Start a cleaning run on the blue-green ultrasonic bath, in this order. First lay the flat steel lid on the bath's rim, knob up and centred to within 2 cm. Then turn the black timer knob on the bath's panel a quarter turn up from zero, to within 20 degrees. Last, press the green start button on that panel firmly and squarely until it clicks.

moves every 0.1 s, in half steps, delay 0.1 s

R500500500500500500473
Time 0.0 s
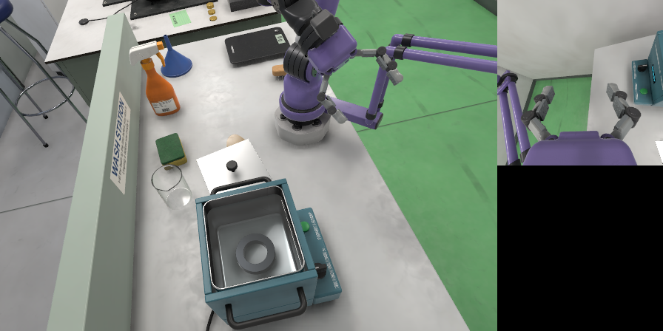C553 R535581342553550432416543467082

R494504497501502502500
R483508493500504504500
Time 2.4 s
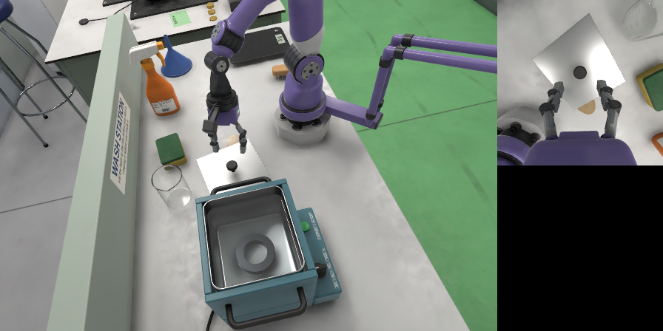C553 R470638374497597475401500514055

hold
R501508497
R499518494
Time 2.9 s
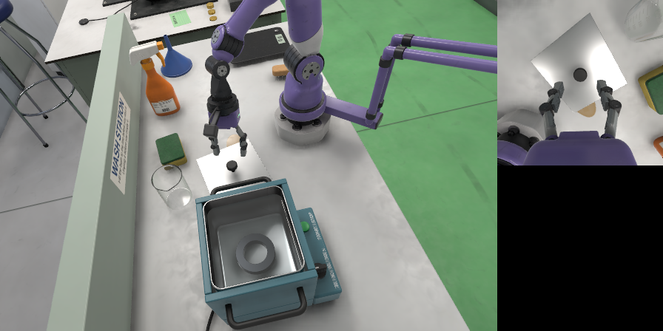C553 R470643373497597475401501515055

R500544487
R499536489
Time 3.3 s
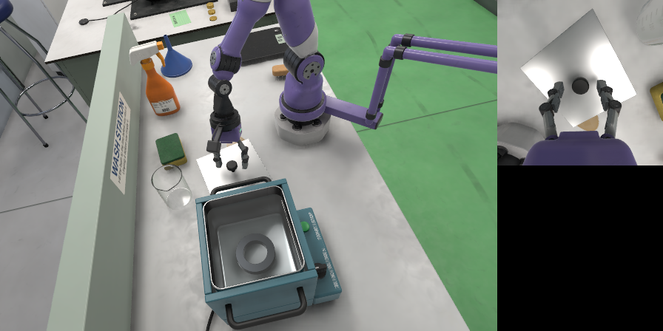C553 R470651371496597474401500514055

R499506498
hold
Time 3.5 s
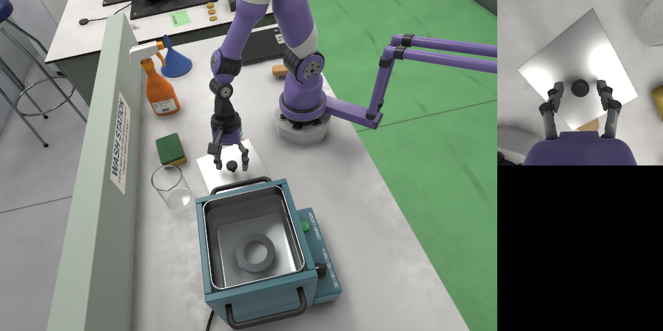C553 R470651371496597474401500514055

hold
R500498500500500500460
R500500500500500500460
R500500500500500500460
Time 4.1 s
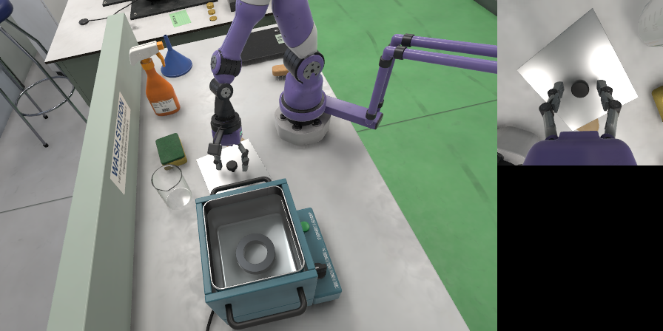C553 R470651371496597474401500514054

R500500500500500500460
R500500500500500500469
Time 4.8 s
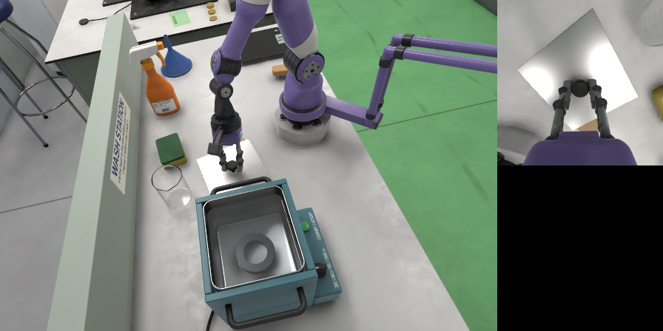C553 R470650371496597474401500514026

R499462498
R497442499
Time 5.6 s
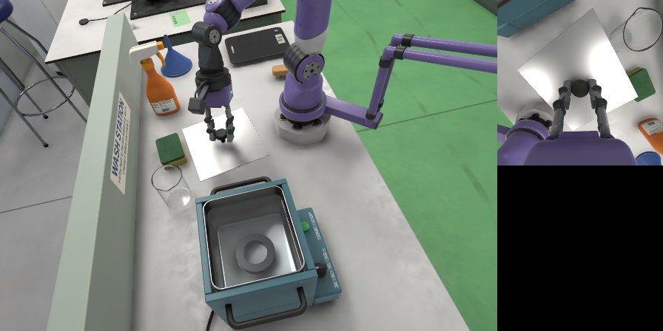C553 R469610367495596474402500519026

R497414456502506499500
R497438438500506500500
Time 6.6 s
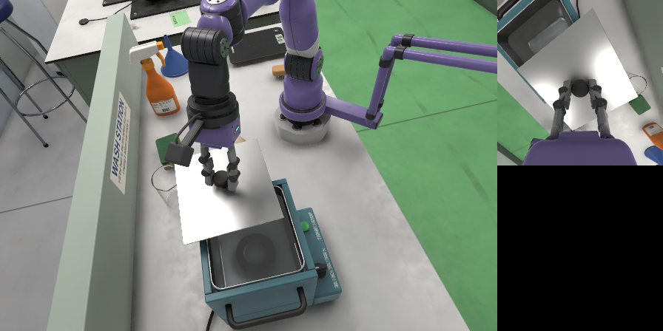C553 R478598319491597477405499532026

R539506428497504499500
R531512447497504499500
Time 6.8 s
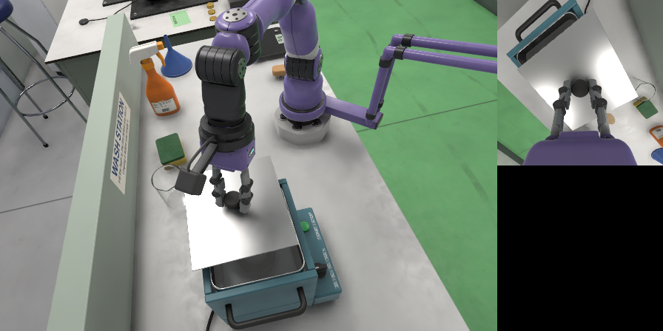C553 R483598311491597477406499534026

R523518466
R513520482
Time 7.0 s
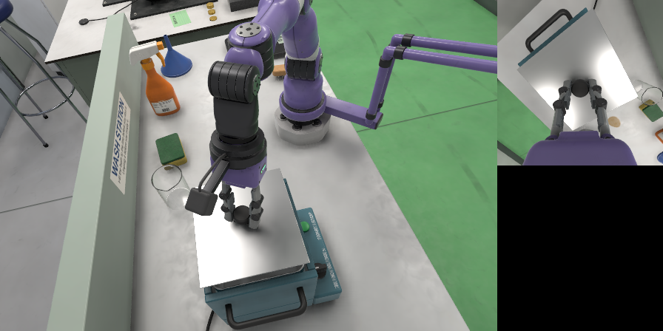C553 R485600307491597476406500535026

R505518493
R502516499
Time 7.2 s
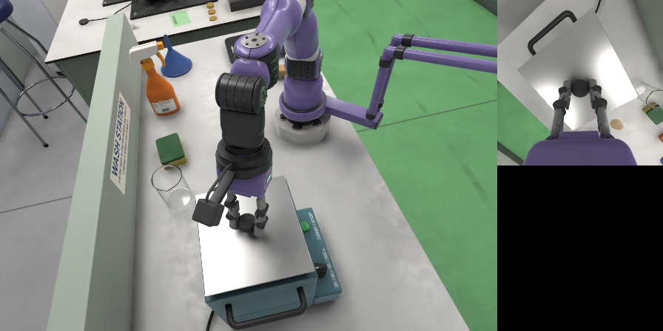C553 R486602306491597476406500535026

R500512500
R500506500
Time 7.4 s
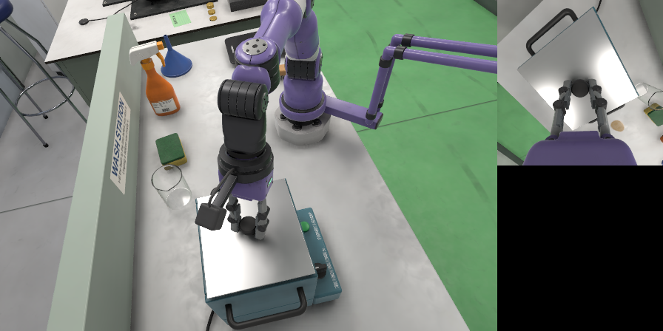C553 R486604306491597476406500535026

hold
hold
R500498500
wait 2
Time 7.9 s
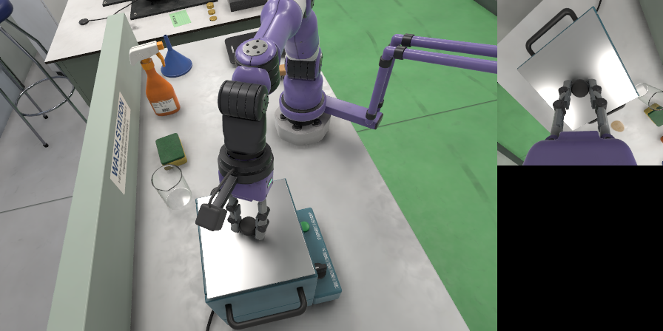C553 R486604306491597476406500535026

R500500500
R500500500500500500521
R500500500
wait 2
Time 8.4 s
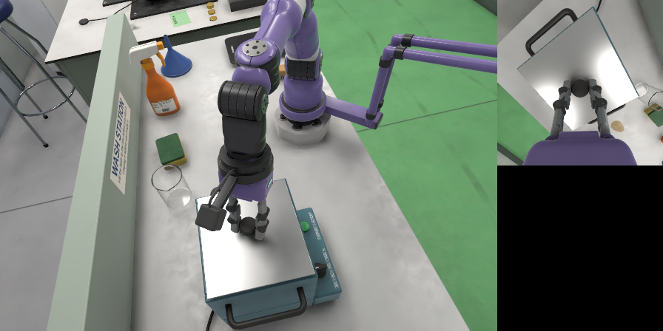C553 R486604306491597476406500535026

hold
hold
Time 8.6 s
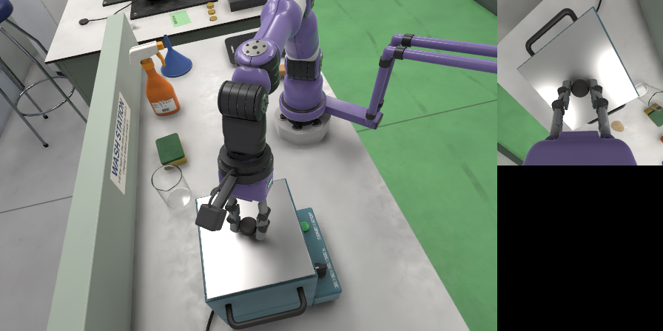C553 R486604306491597476406500535048

hold
hold
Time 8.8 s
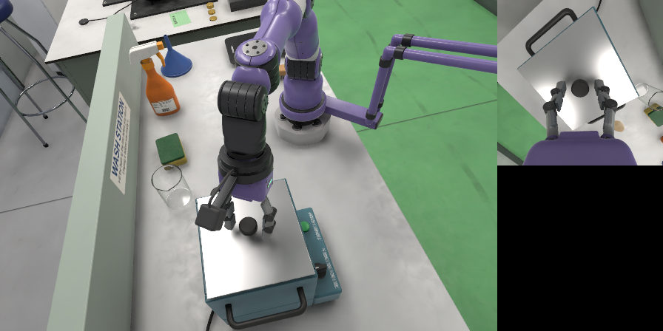C553 R486604306491597476406500535047

R500498500
R501490502
R505478504498502501500
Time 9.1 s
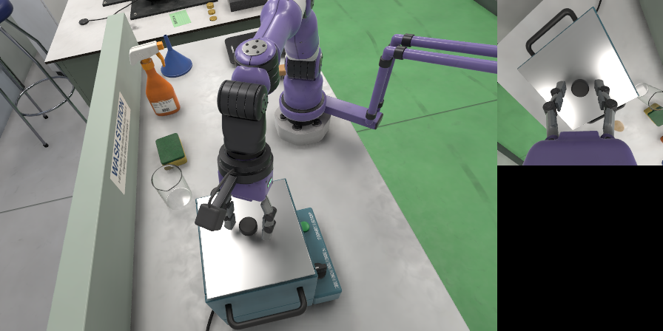C553 R486602306491597476406500535047

R510464506496508500500
R522454504492516497500
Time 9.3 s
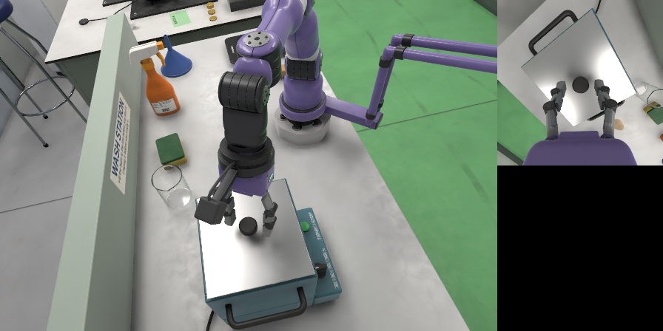C553 R488598307490596474408501539047

R545452499487530493500
R568458491481546490475
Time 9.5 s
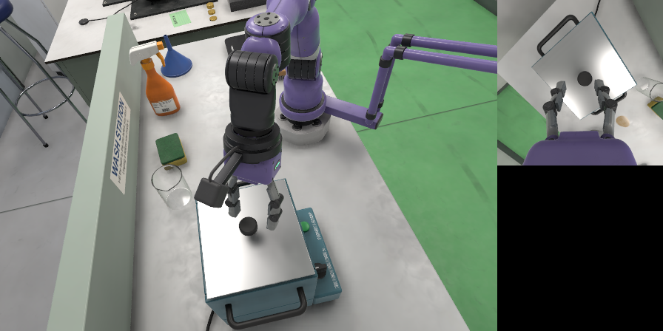C553 R492594306489595471412505547047

R589478485479558486500
R598508485483562484500
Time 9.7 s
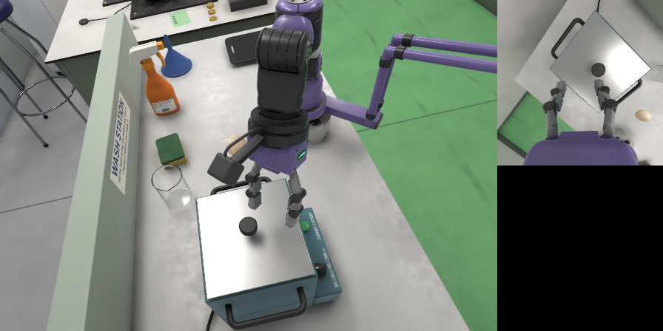C553 R501591305487593466425513565047

R591542484488564486500
R574572486497560490500
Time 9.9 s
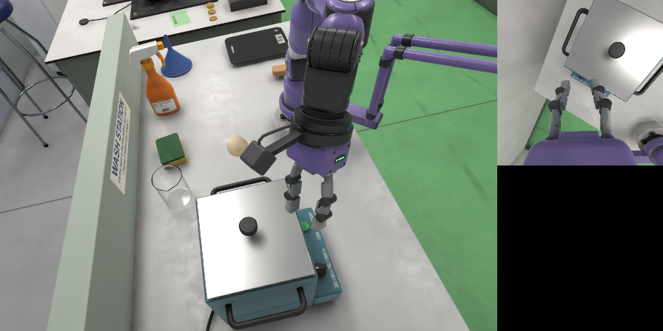C553 R514597303482592466449521583022

R551596489505556497500
R528606492508548503500
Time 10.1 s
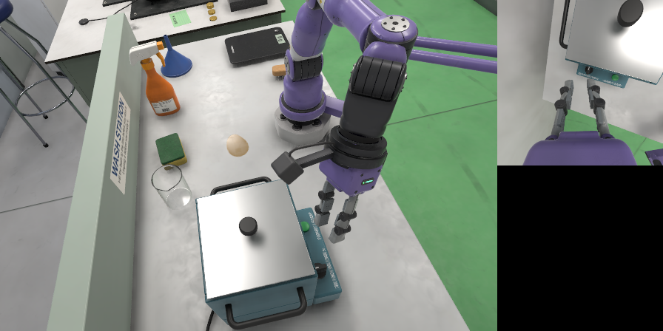C553 R518608302475593473467518593022

R507602496512534505500
R497584499513522507500
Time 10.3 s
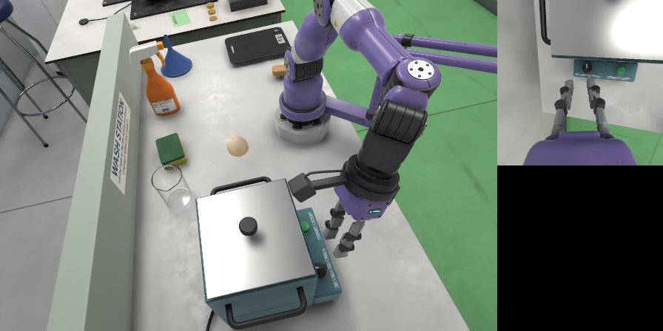C553 R518619302470593481478513597022

R493558499510512506500
R495534498505504502500
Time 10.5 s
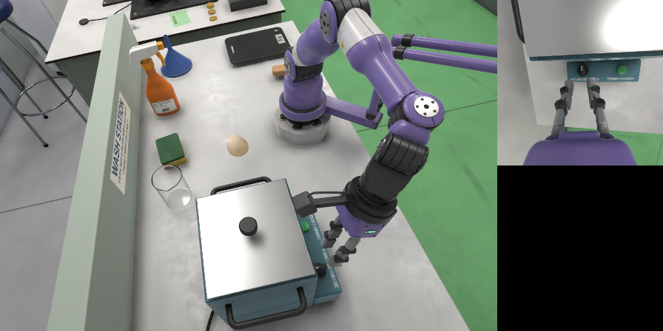C553 R518625301468593485481510598022

R497514499
R498502501502500499500
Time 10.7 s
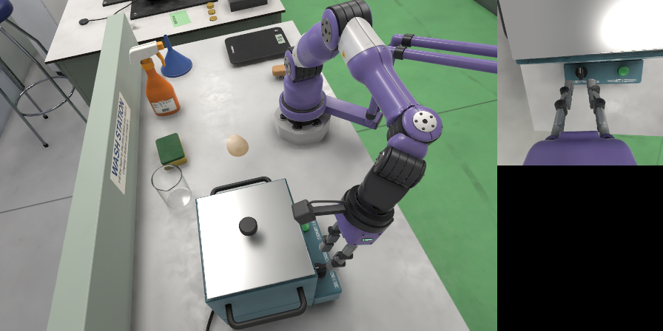C553 R518626301468594485482509598022

hold
R500500500
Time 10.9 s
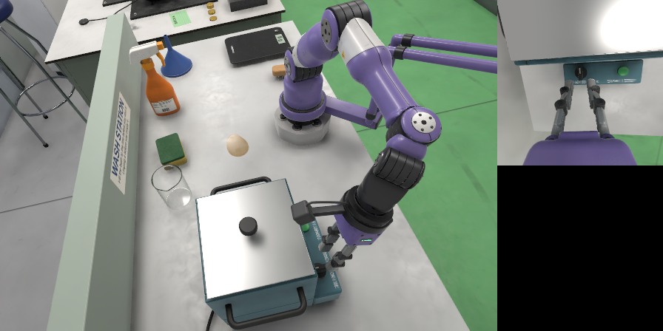C553 R518626301468594486482509598022

R500502500
R497508499
R495518498500498500500
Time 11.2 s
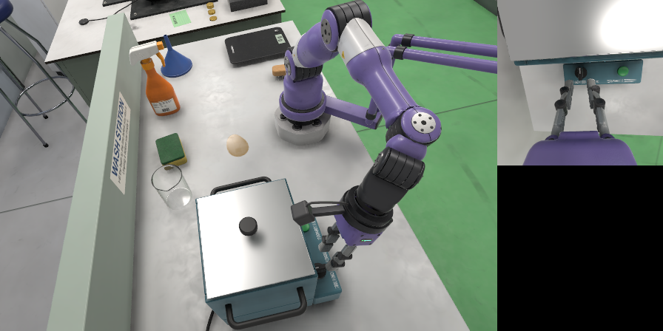C553 R517626301468594486482509598022

R491528496
R491532496
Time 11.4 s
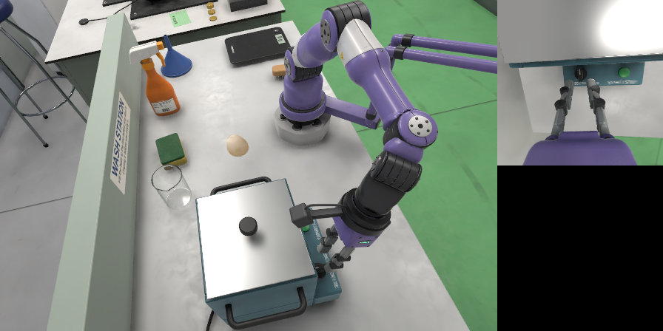C553 R517629301468594486481509598022

R491530496
R493524495
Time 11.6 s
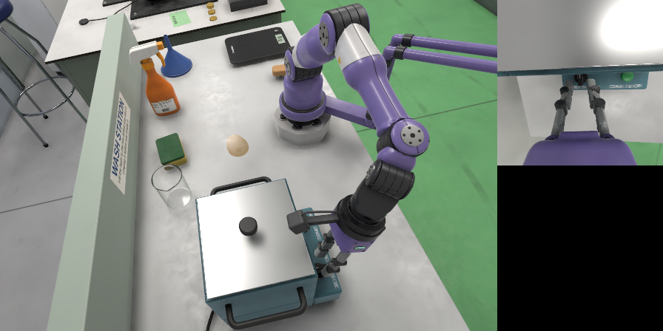C553 R515633300468594485481509598022

R495518498
R497510499
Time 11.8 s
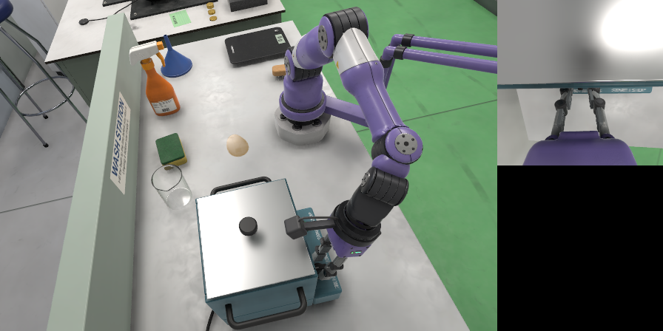C553 R515635300468594486481508598022

hold
hold
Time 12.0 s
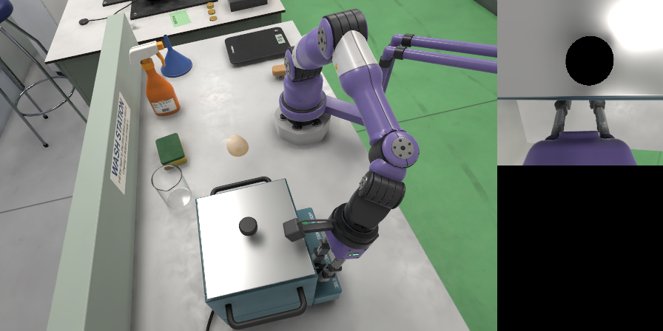C553 R515636300468594486481509598022

R500498500500500500486
hold
R500500500
hold
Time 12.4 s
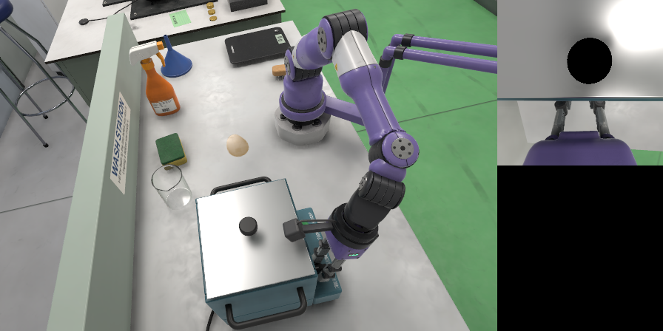C553 R515636300468594486481509598022

hold
hold
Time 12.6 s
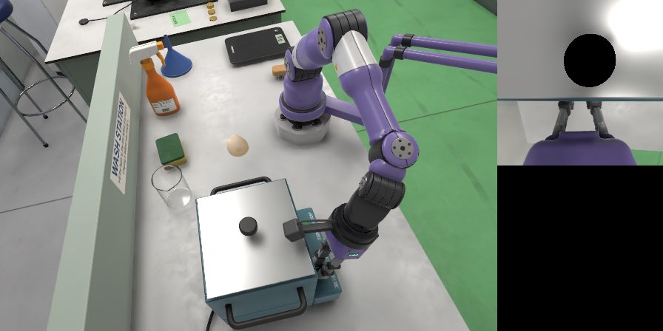C553 R515636300468594486481508598009

hold
hold
R500500500492520497497
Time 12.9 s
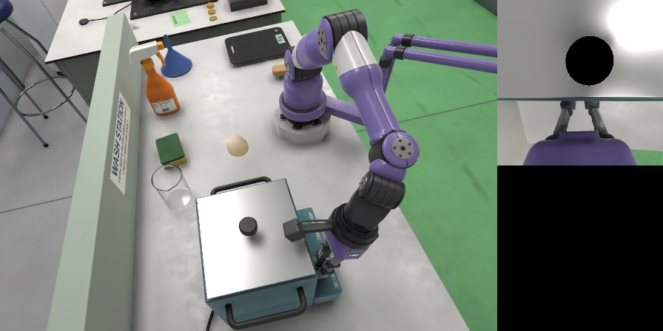C553 R515636300468594486481508598009

R500500500483544493506
R500500500477566490500
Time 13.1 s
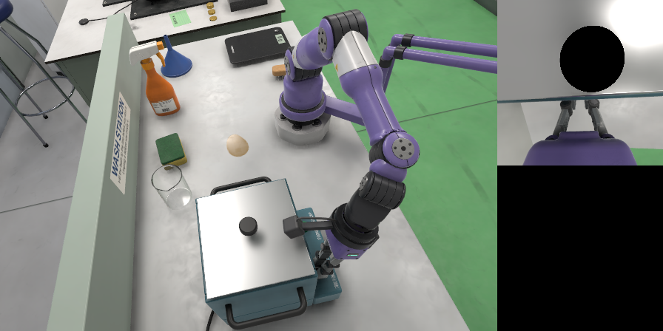C553 R515636300468594486503516599010

R500500500470582486500
R500500500467592485500
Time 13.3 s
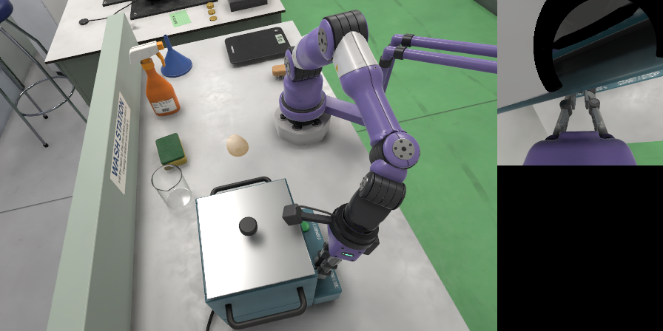C553 R514636300468594485536526590011

R500500500467596485500
R501500502467596485500
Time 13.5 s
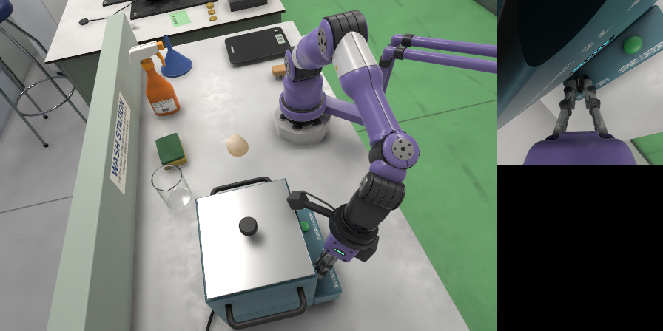C553 R514636300468594486560531574012

R501500502467592485500
R501498502471578488500
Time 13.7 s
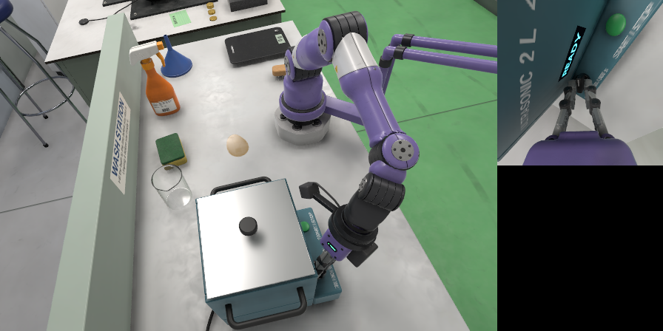C553 R514636300468594486583535544012

R502498504477560492500
R504500503488534495500
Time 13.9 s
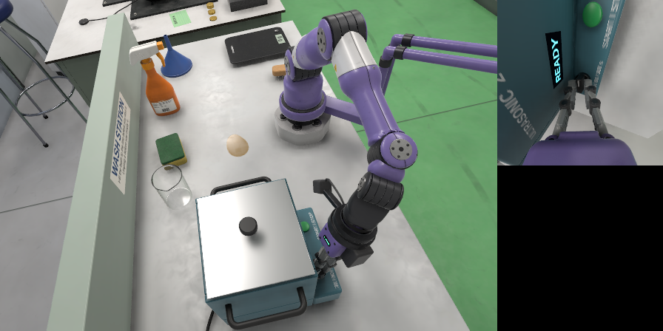C553 R514636300468594485592534521012

R504500503497512499500
hold
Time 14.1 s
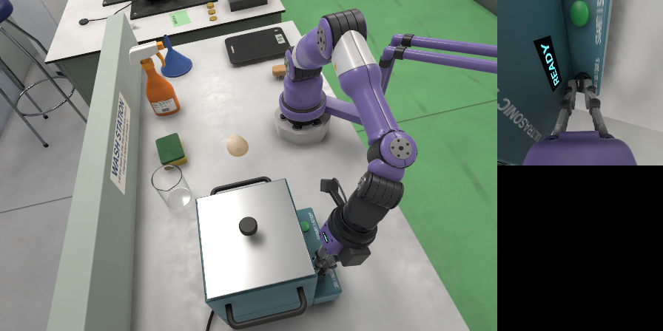C553 R514636300468594485593534515011

hold
R500500500500500500500
hold
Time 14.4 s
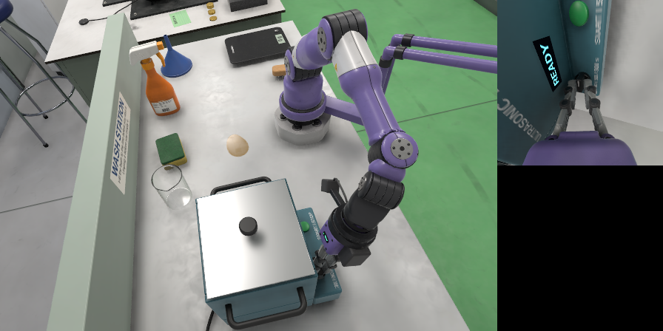C553 R514636300468594485593534515011

hold
hold
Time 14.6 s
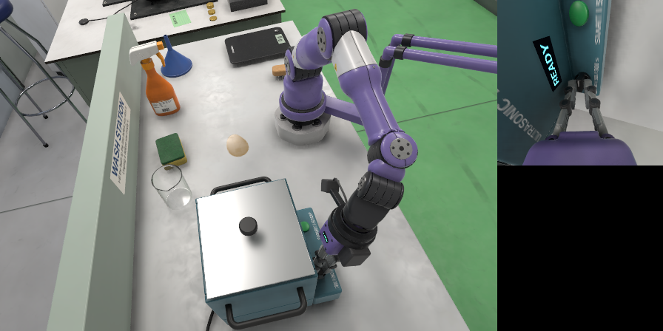C553 R514636300468594485593534515011

R500500500500500500514
R500500500500500500506
hold
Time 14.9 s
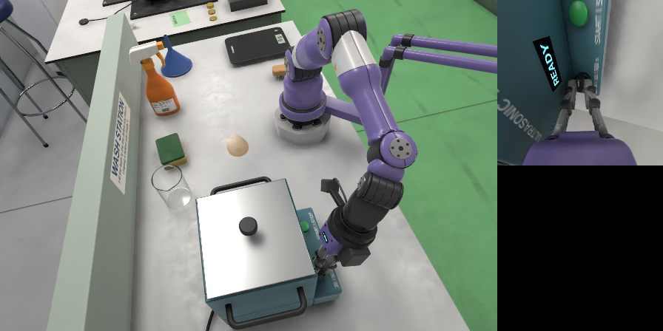C553 R514636300469594485593533515011

hold
hold
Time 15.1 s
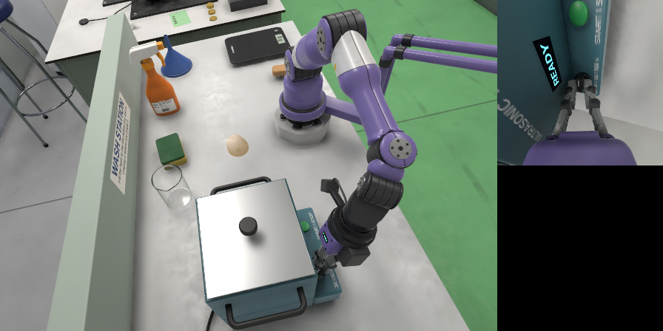C553 R514636300469594485593534515017

hold
hold
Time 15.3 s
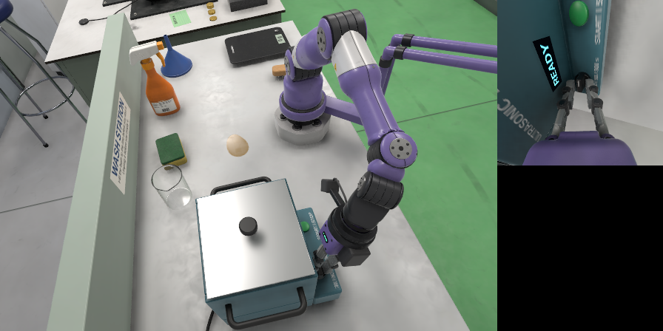C553 R514636300468594485593534515017

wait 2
R501498502
R503494501
R505488504
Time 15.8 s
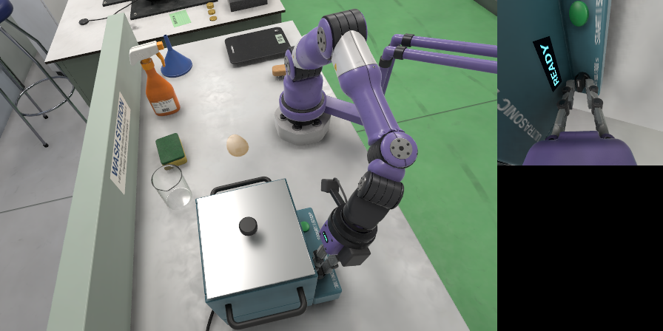C553 R514635300468594485593534515017

R506482508
R504480520502498499500
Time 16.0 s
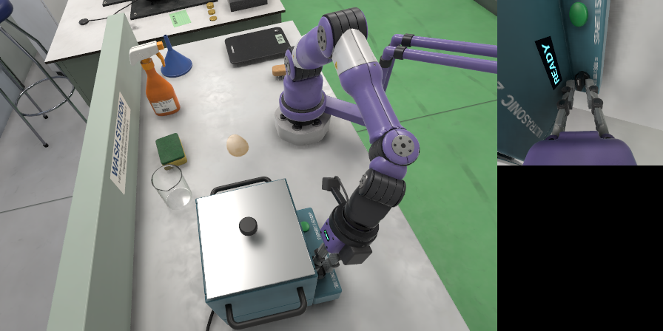C553 R515633301468594485593534515017

R498480535504496498482
R489490553507496496500
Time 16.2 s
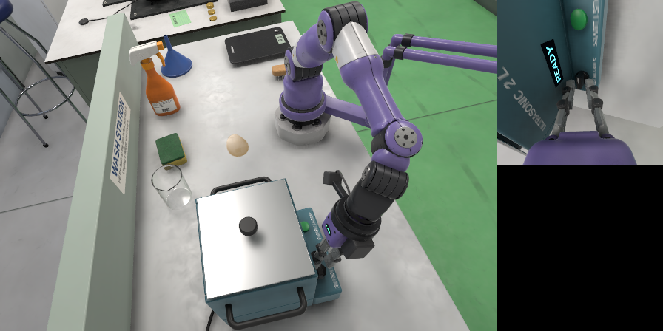C553 R515631305469594485593533517017

R481502567509498495500
R477512568510500493500
